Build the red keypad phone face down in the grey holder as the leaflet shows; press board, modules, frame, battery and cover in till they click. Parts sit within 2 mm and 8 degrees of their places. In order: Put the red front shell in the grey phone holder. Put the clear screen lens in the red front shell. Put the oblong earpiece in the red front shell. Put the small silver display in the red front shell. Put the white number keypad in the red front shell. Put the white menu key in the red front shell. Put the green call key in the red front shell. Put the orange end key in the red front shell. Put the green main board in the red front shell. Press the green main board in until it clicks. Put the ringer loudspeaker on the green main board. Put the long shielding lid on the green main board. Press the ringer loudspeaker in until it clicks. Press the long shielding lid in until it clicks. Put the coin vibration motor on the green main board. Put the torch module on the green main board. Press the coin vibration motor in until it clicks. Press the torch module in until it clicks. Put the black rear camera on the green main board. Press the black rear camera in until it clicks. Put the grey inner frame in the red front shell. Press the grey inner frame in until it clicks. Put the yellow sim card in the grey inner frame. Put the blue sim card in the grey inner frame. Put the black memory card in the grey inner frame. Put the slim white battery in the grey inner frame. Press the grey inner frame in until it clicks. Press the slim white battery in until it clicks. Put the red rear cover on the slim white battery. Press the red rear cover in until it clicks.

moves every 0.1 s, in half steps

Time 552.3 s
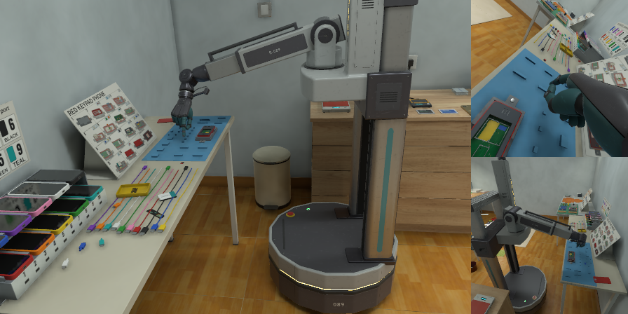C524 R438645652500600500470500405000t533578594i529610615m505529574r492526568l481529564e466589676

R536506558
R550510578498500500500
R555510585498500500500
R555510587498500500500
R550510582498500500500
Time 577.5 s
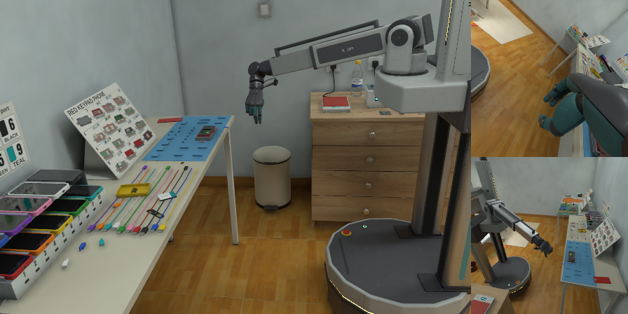C524 R516646675499600496479496402026t515527622i524568623m507568623r492531578l482533570e538591690

R468500522495538505500
R457502531493552507500
R451502534494560509500
R449500534496564509500
R448500534498564511500
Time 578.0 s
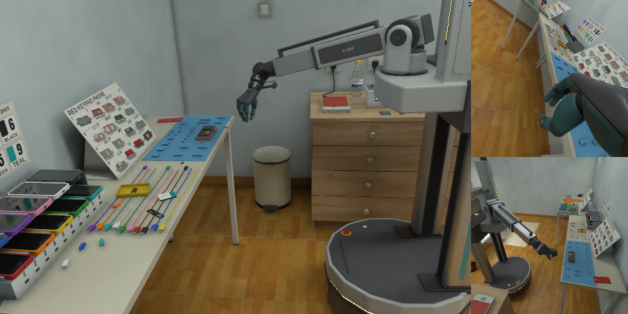C524 R503647683490599494434489426026t515527622i524568623m507568623r492531578l482533570e542593695

R448500534498564513500
R449500534498564513500
R449500532500564512500
R449502532503564514500
R449504532505562513500
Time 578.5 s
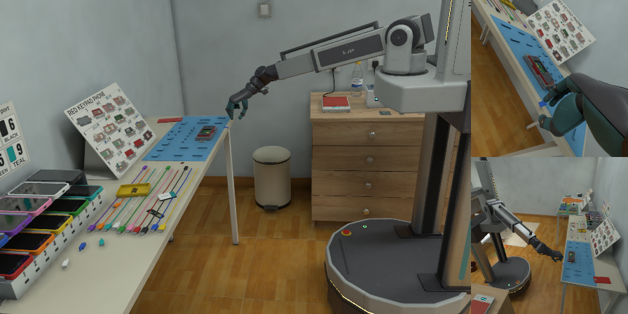C524 R489647693478598502405480476026t515527622i524568623m507568623r492531578l482533570e544596689

R455508529504556511500
R470522516503536507500
R487534507503516504500
R496524501
R498510498
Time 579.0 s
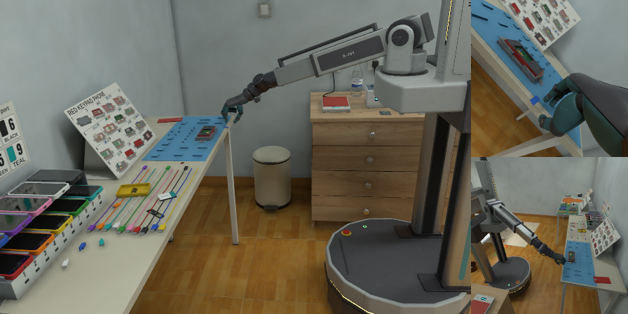C524 R484652696476597509403476497026t515527622i524568623m507568623r492531578l482533570e542602683

hold
hold
R500500500
hold
R500500500
R500500500
hold
R500500500
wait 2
R497500494500500508500
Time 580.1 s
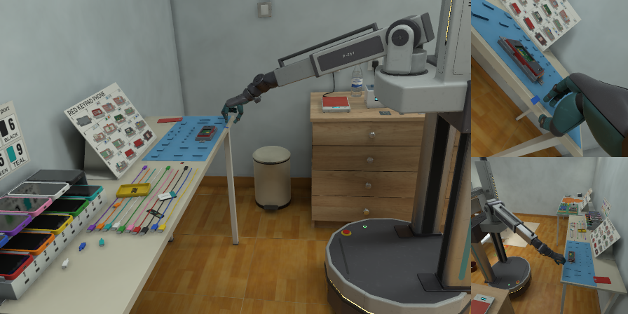C524 R484652696476597509403476497026t515527622i524568623m507568623r492531578l482533570e542602683

R496502491497500519500
R498504488495500525500
R497504486493500530500
R497506484494498532500
R495506485494498532500
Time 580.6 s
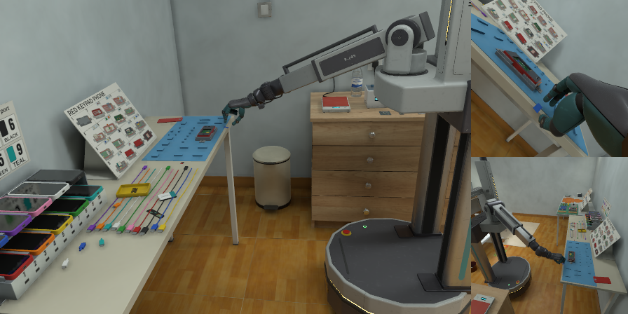C524 R482652692453588505412453498026t515527622i524568623m507568623r492531578l482533570e549611681

R495506487494498532500
R497508486494498532500
R498510488495498527500
R495512493496498521500
R493522497
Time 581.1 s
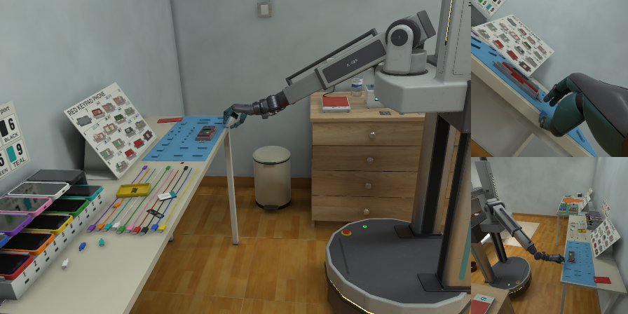C524 R481654689432573501427432500026t515527622i524568623m507568623r492531578l482533570e553624680

R492526500499500504500
R488518502
R483506505
R487498505
R494494501
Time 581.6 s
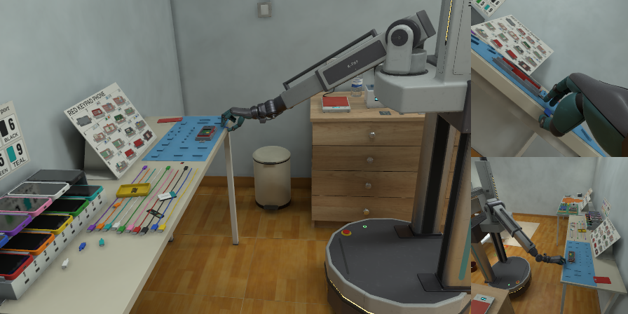C524 R478657690431572500428431500026t515527622i524568623m507568623r492531578l482533570e550628681

R498492500
R498492500502498498500
R496492501504496489500
R494492499507494482500i500499500m500499500
R494492499508494478500t500505499i500497500m500498500r500500498l501500499
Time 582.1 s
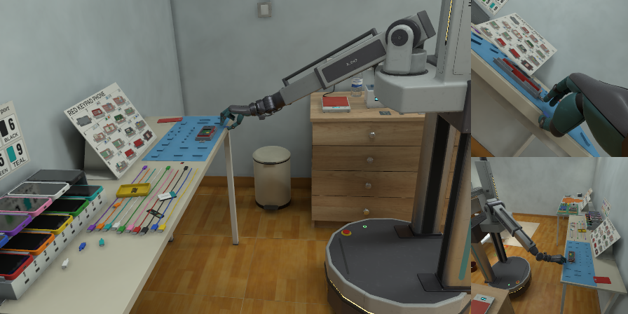C524 R477655690436577500423436496027t515526622i524568623m507568623r492531578l482533570e548623682

R494494501508494476500t500507499r500499496l501499497
R494494501508492476500i500497499m500498499l501499496
R494496501510492478500t500506499r500499496l501499496
R492496501510494478500t500505499i500498500m500498500r500499496l501499496
R492496500508494476500i500499500r500499496l501500496
